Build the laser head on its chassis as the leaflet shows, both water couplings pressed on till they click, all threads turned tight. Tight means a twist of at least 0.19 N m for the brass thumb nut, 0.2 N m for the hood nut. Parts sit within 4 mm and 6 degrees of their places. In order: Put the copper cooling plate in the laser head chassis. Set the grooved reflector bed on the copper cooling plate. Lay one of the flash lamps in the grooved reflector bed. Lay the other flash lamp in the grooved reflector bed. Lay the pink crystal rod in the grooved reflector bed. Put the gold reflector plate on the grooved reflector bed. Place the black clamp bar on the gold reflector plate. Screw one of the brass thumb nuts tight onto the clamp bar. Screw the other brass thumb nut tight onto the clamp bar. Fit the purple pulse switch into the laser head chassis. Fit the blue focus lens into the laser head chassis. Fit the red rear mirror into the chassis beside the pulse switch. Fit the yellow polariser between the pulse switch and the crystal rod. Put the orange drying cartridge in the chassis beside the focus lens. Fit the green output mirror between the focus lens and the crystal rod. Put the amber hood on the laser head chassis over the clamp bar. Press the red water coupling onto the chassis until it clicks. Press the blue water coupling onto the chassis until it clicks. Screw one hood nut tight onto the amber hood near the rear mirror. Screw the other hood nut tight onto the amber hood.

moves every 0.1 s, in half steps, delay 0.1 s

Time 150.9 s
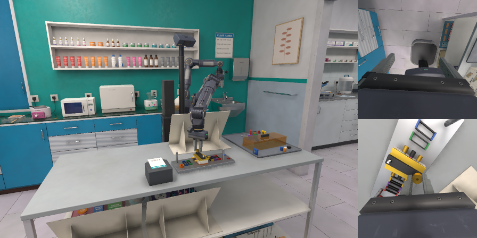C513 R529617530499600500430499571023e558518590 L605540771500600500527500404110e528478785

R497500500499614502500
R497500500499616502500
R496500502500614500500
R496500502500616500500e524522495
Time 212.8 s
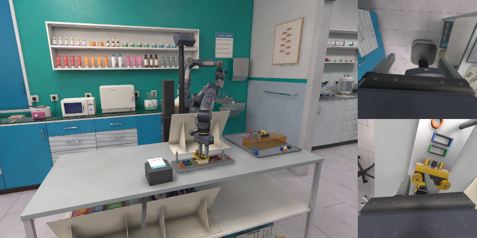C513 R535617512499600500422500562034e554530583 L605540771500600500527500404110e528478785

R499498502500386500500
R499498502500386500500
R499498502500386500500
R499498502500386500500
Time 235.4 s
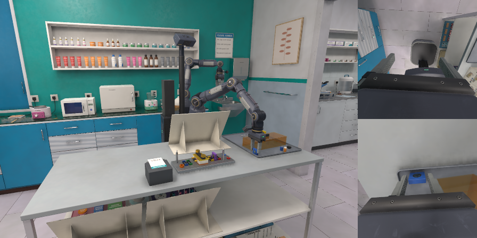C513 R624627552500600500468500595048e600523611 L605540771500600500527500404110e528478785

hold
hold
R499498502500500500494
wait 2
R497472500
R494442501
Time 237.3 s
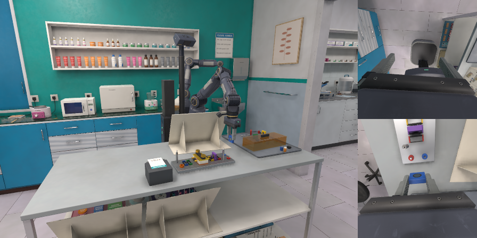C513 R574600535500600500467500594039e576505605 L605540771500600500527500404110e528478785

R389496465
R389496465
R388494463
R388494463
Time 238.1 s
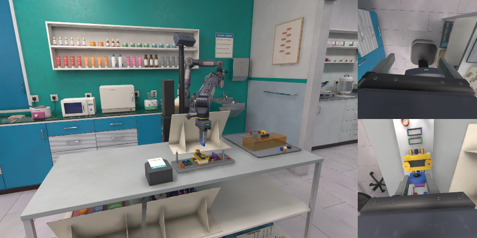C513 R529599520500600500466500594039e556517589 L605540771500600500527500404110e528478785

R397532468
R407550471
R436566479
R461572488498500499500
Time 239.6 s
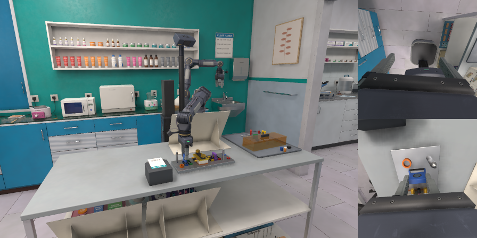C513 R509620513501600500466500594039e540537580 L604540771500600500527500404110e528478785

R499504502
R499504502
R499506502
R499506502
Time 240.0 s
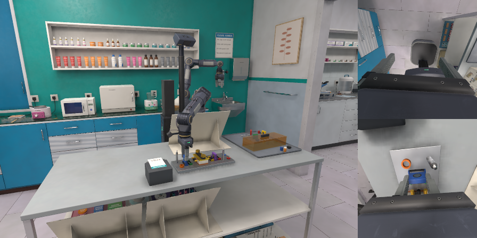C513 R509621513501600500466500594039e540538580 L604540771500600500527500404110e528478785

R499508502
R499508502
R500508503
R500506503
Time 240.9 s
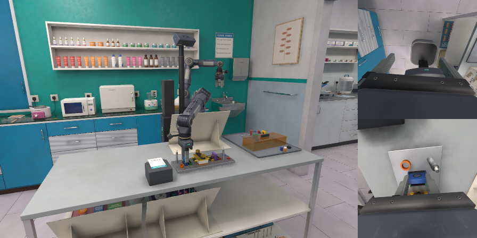C513 R509624513500600500466500594039e540539580 L604540771500600500527500404110e528478785

hold
hold
hold
R502466501500498500500
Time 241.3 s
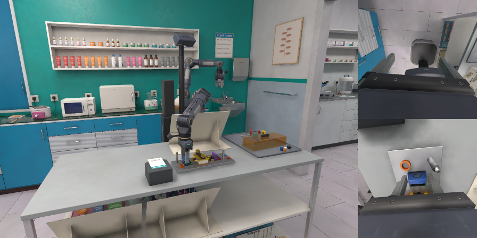C513 R509624513500600500466500594050e540539580 L604540771500600500527500404110e528478785

R508436503500492500504
R530416510500480500500
R557418520500470500500
R587436527500464500500
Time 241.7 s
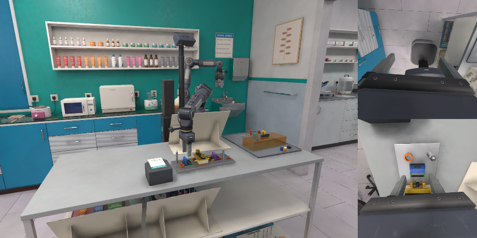C513 R515610514500600500454500589054e545528583 L604540771500600500527500404110e528478785

R604460535500462500500
R613480539501462498500
R609492541501464498500
R609498544500464500500
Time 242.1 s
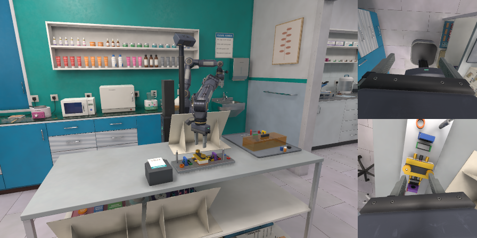C513 R537604522501600500432501574054e558515591 L605540771500600500527500404110e528478785

R609500549502464501500
R609500551502462501500
R606500552500462500500
R607500555500462500500
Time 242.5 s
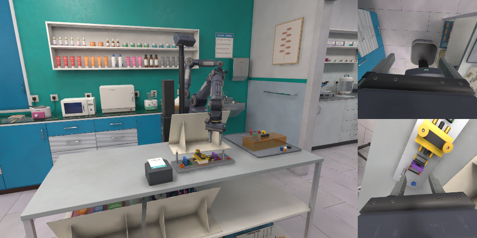C513 R557605530500600500417500556054e565509597 L605540771500600500527500404110e528478785

R601502558500464500500
R603502562501464498500
R599500564501462498500
R595500566500462500500
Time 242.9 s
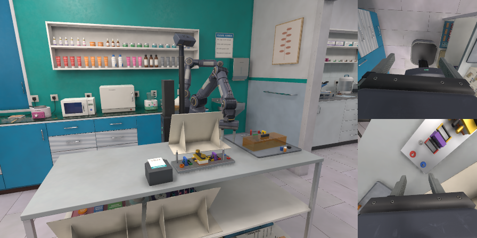C513 R581605544500600501404500528054e573501607 L605541771500600500527500404110e528478785

R595502571500464500500
R594500575500464500500
R590500577501464498500
R586500582501462498500
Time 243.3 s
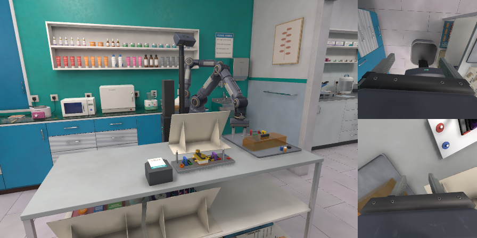C513 R601606559500600501400500502054e578498614 L605541771500600500527500404110e528478785

R582502584500462500500
R577500587500464500500
R577500590500464500500
R572500594501464498500
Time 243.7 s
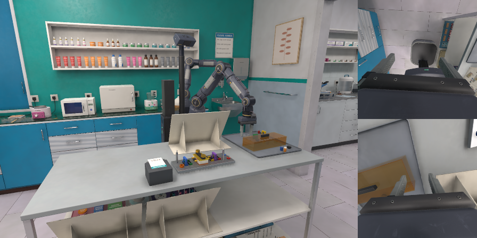C513 R618607577500600500403500476054e581495621 L605541771500600500527500404110e528478785

R568502596501464498500
R565502601500462500500
R559500601500462500500
R555500606500462500500
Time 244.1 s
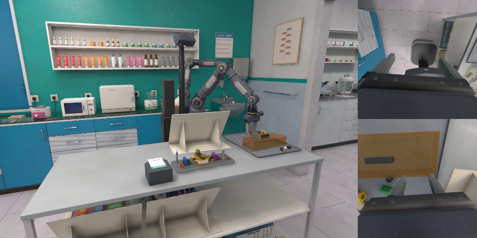C513 R632607597500600501413500451054e585494628 L605541771500600500527500404110e528478785

R554500608501464498500
R549502609500464500500
R543502609500464500500
R538500613500462500500
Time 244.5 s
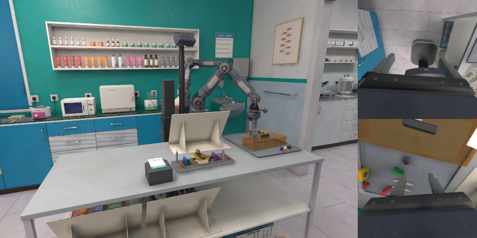C513 R643608619499600500429500430054e590494635 L605541771500600500527500404110e528478785

R535500614501462498500
R529502614501464498500
R526506612500464500500
R521520603500466500500
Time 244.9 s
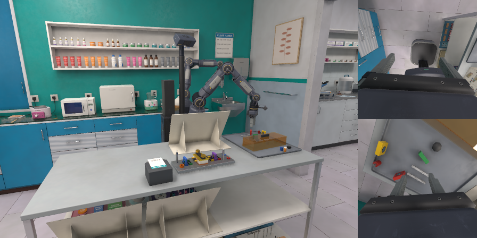C513 R650609643500600500450500413054e595494643 L605541771500600500527500404110e527478785

R516534589500468500500
R507542555501476498500
R502542527501486498500
R499526504500494500500
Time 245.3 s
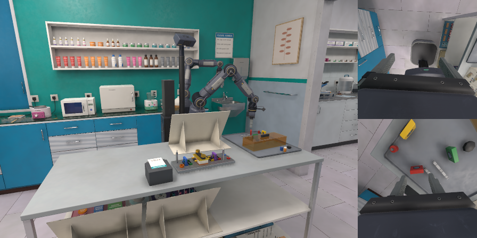C513 R652617655500600500466500406054e601499648 L605541771500600500527500404110e527478785

R500510500
R498500499
hold
hold
hold
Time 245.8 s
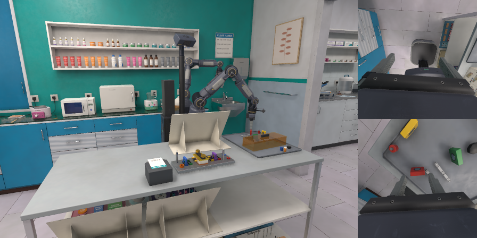C513 R652618656499600500467500406054e602500648 L605541771500600500527500404110e527478785

hold
R497498498
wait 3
R499510502500500497496
R499522502
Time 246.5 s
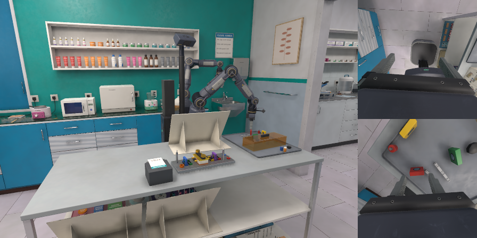C513 R652619655500600500467500406054e602500648 L605541771500600500527500404110e527478785

R498532503
R499532502
R497528500
R498520499
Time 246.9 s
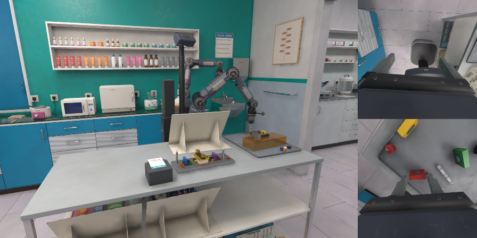C513 R652626656500600500467500406050e606504649 L605541771500600500527500404110e527478785

hold
hold
R500498500
R497500500500500500485
R497500500
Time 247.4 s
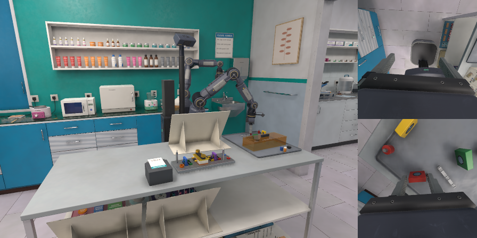C513 R652627655501600500467500406050e606505649 L605541771500600500527500404110e527478785

hold
hold
hold
hold
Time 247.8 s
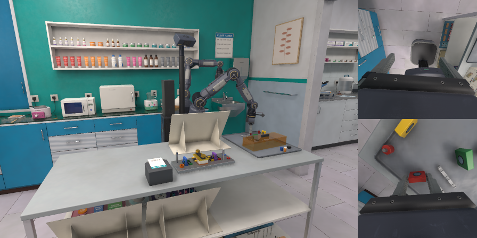C513 R652627655500600500467500406040e606505649 L605541771500600500527500404110e527478785

hold
R499498502500500500494
hold
hold
R498498499
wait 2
R498472499
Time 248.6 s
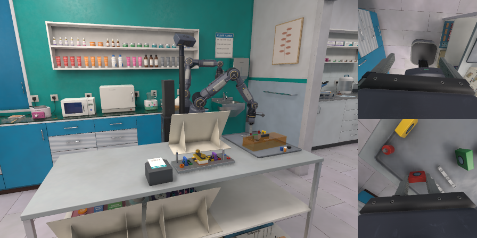C513 R652627655500600500467500406039e607505649 L605541771500600500527500404110e527478785

R498444496500498500500
R496418479498494499500
R491410458500490500500
R487418430500488500500
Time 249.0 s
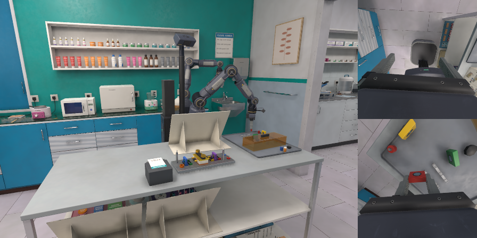C513 R652613651501600500471500404039e598497646 L605541771500600500527500404110e527478785

R484436411500488500500
R479458397500488500500
R476470392500488500500
R470480390499488502500
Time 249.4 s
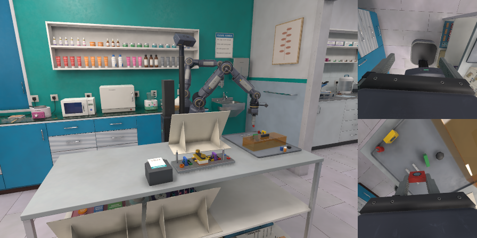C513 R648604634501600500478500402039e591493638 L605541771500600500527500404110e527478785

R466484392499488502500
R460488393500490500500
R457488393498490499500
R452488397498488499500
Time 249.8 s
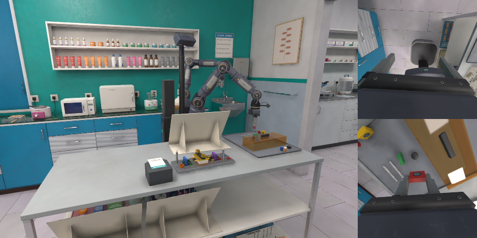C513 R640601609501600500487500401039e583492628 L605540771500600500527500404110e528478785

R450488400500488500500
R443488400500488500500
R439488402498488499500
R435488407497488500500
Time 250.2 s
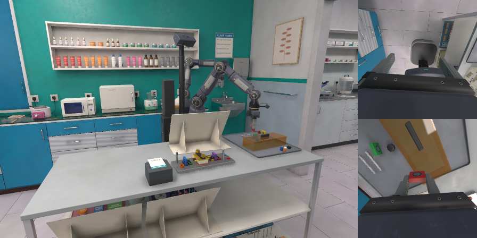C513 R629599588501600500496500400039e577492622 L605540771500600500527500404110e528478785

R433488410499490502500
R427488413499490502500
R422486414500488500500
R418486419500488500500
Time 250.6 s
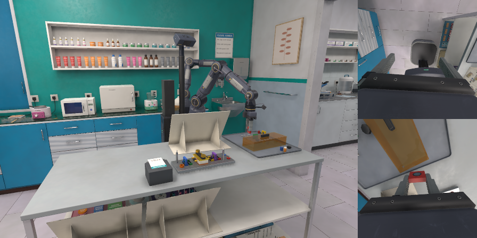C513 R615597570500600500504500400039e572492617 L605541771500600500527500404110e528478785

R415486419498488499500
R415488427498488499500
R413488430500488500500
R407488431499488502500
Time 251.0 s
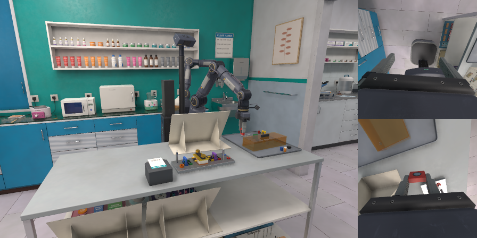C513 R598594554501600500513500401039e567494613 L605541771500600500527500404110e528478785

R403488435499490502500
R401492439500490500500
R401498441500488500500
R402512444498488499500
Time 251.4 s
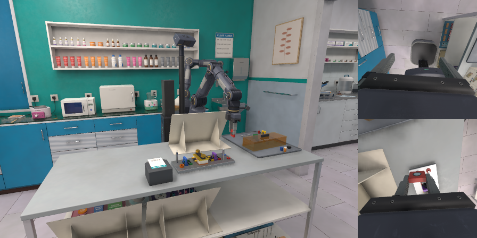C513 R578593540500600500521500402039e562497607 L605540771500600500527500404110e528478785

R406530452498488499500
R417556461500488500500
R433576470499488502500
R459584482499490502500
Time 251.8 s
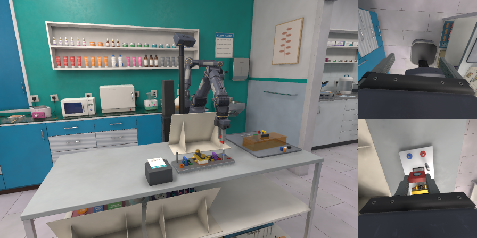C513 R561604531501600500529500404039e558505598 L605540771500600500527500404110e528478785

R476580492499492502500
R490564500498494499500
R496544502
R499520502
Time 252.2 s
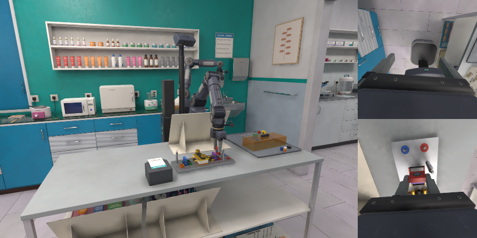C513 R558618530501600500533499406039e557512593 L605540771500600500527500404110e528478785

hold
hold
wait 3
R500496503
hold
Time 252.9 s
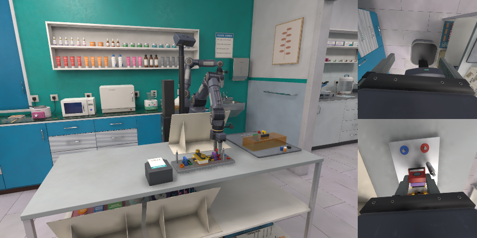C513 R558619530501600500533499406039e557512592 L605540771500600500527500404110e528478785

hold
hold
R499500502502498501500
R496502502500498503500
R496504502500498503500
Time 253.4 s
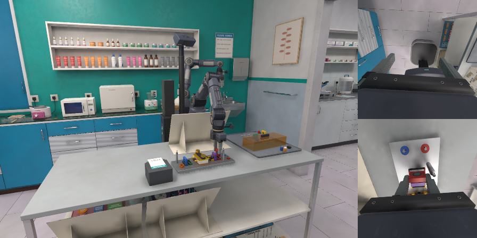C513 R558619530500600500534500406039e557513592 L605540771500600500527500404110e528478785

R498504503
R499504502
R499504502
R497506500
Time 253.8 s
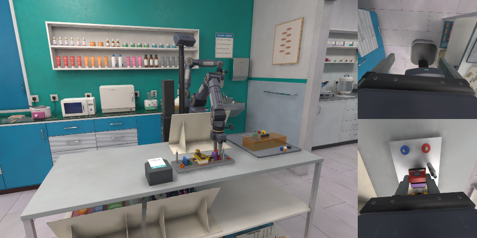C513 R558621530499600500535501406039e558513592 L605540771500600500527500404110e528478785

R499506502
R499506502
R499508502
R499510502
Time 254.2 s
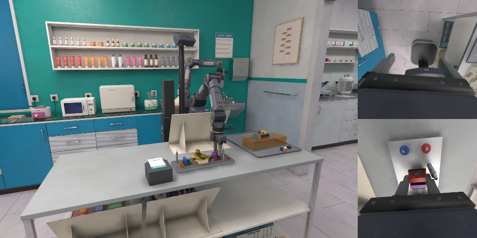C513 R558622530499600500534501406039e558514591 L605540771500600500527500404110e528478785

R497508500
R499504502
R499502502
hold
hold
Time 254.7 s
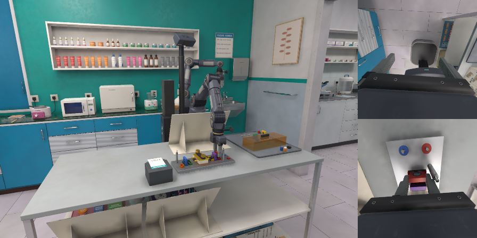C513 R558624530499600500534500406039e558515591 L605540771500600500527500404110e528478785

R499500502500500500511
hold
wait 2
R499500502
hold
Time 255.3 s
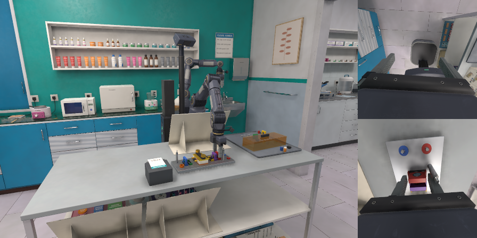C513 R558624530499600500534501406050e558515591 L605540771500600500527500404110e528478785

hold
hold
R499468502
R499436502
R500406503
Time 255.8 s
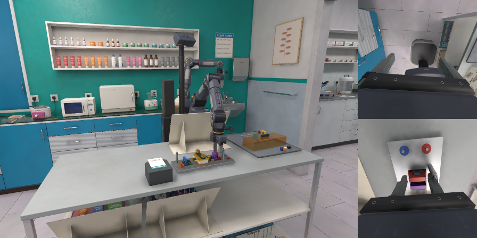C513 R559618530499600500534500406050e558512593 L605540771500600500527500404110e528478785

R504394508500500500504
R510386510
R517388518
R528392526
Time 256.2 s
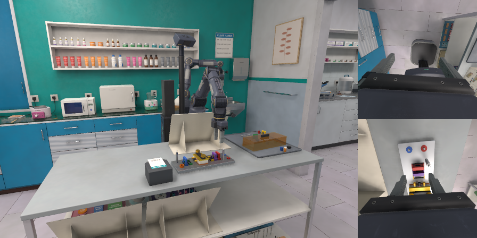C513 R561596532499600500534500406054e557500602 L605540771500600500527500404110e528478785

R541400535
R556414549
R567436560
R579460569501502498500
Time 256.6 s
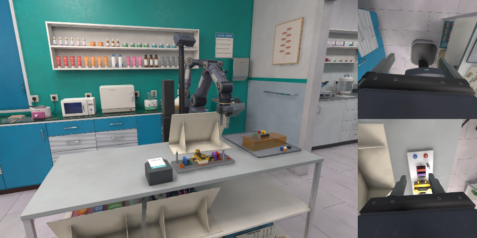C513 R572578542499600500534500406054e558490613 L605540771500600500527500404110e528478785

R582482574
R584498578
R583504577
R586508579
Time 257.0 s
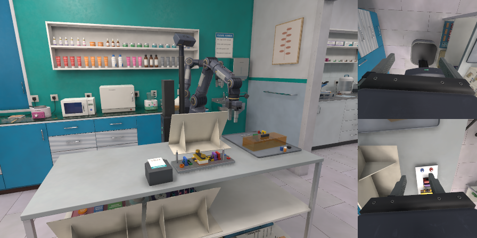C513 R589577557499600500534500406054e558485621 L605540771500600500527500404110e528478785

R584506578
R583508579
R582506581
R582506584
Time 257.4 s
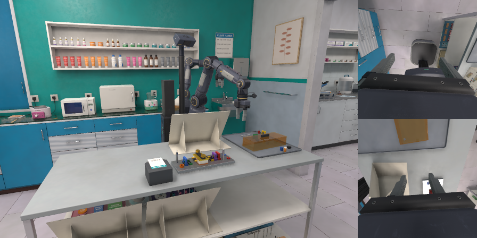C513 R607579573499600500534500406054e560484624 L605541771500600500527500404110e528478785

R579506581
R579508581
R577508580
R579508584
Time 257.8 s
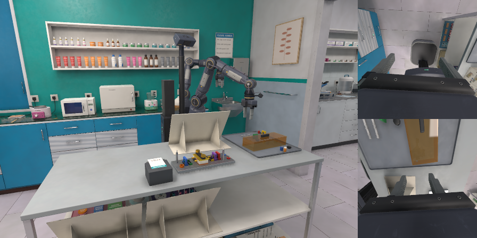C513 R624581590499600500534500406054e565485625 L605541771500600500527500404110e528478785

R578506583
R577506585
R574506585e543518499
R577506587
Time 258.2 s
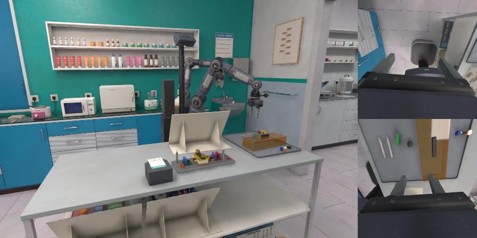C513 R640582607499600500534500406054e573488625 L605541771500600500527500404110e528478785

R577506587501502498500
R575508586
R574508585
R574514588
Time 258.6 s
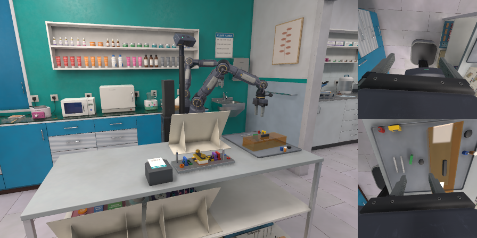C513 R657584625499600500533501405054e585494628 L605541771500600500527500404110e528478785

R571522585498500499500
R566538582
R559554574
R547574560
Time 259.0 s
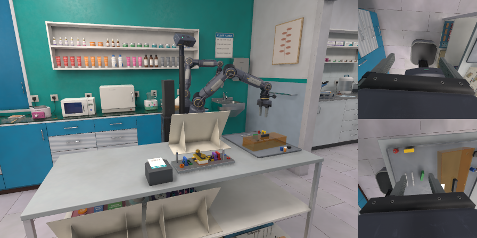C513 R671592642499600499533500405054e600502635 L605541771500600500527500404110e527478785

R537588548
R524594531
R514592518
R504574505
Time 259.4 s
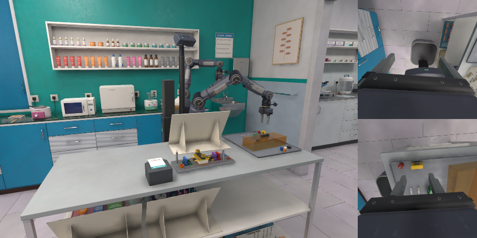C513 R677611649499600500533500405054e610514639 L605541771500600500527500404110e527478785

R499552502
R497526500
hold
hold
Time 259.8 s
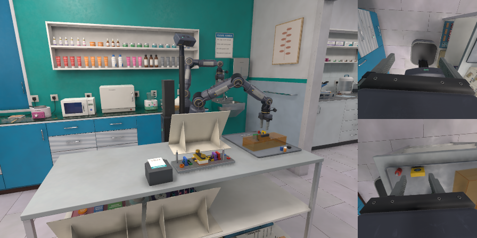C513 R677619649500600500533500405054e612517639 L605540771500600500527500404110e527478785

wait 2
R500510500501502498496
R498522499
R498530499
R497530500
